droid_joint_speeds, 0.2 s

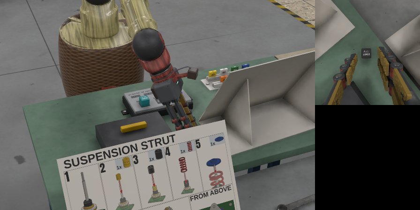R joints -3 48 11 50 26 60 108, 876 144 929, 20 39 -90, 89 -45 0, 44. Torso joints 120. Camera 1930 -206 1745, -81 19 -55, 23 97 0

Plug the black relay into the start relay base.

[0.01, 0.07, 0.04, -0.02, 0.06, -0.06, -0.06, 0.67, 0.000]
